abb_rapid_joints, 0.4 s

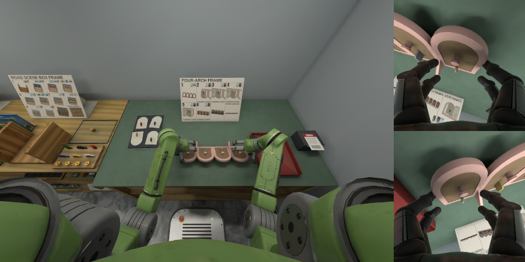R joints 21 -34 66 77 160 116 43, 465 -261 68, 32 22 -92, 12 96 27, 82, tips 18 -51 146, 18 47 147, -18 47 147, -18 -47 147. L joints -15 -29 53 88 43 -111 -28, 464 62 66, 31 -21 -93, -12 96 -26, 82, tips 18 50 146, 18 -48 147, -18 -48 147, -18 48 147. Torso joints 728. Base. Head 0 54. Camera 105 -1 755, 58 0 -81, 0 -100 0
T_ROB_R: MoveAbsJ [21.2,-34.2,65.5,76.7,160.1,115.6,43.3], vmax, fine, tool0;
T_ROB_R: g_MoveTo 81.8;
T_ROB_R: Set_thumb [18.0,-50.5,146.2];
T_ROB_R: Set_index [18.4,47.3,146.9];
T_ROB_R: Set_middle [-18.4,47.3,146.9];
T_ROB_R: Set_ring [-18.4,-47.3,146.9];
T_ROB_L: MoveAbsJ [-15.1,-28.7,52.7,88.3,43.3,-111.4,-27.8], vmax, fine, tool0;
T_ROB_L: g_MoveTo 82.2;
T_ROB_L: Set_thumb [18.2,50.5,146.4];
T_ROB_L: Set_index [18.4,-47.7,146.7];
T_ROB_L: Set_middle [-18.4,-47.7,146.7];
T_ROB_L: Set_ring [-18.4,47.7,146.7];
Set_torso [728.2];
Set_base [0.0,0.0,0.0];
Set_head [0.0,54.3];

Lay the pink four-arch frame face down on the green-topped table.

T_ROB_R: MoveAbsJ [21.6,-35.0,61.8,77.3,163.2,110.9,44.8], vmax, fine, tool0;
T_ROB_R: g_MoveTo 66.8;
T_ROB_R: Set_thumb [19.1,-31.5,145.2];
T_ROB_R: Set_index [18.4,47.6,146.9];
T_ROB_R: Set_middle [-18.4,47.6,146.9];
T_ROB_R: Set_ring [-18.4,-47.6,146.9];
T_ROB_L: MoveAbsJ [-15.6,-29.6,48.8,88.9,40.7,-104.6,-31.0], vmax, fine, tool0;
T_ROB_L: g_MoveTo 67.2;
T_ROB_L: Set_thumb [18.6,31.3,145.6];
T_ROB_L: Set_index [18.4,-48.6,146.9];
T_ROB_L: Set_middle [-18.4,-48.6,146.9];
T_ROB_L: Set_ring [-18.4,48.6,146.9];
Set_base [-0.1,0.2,0.0];
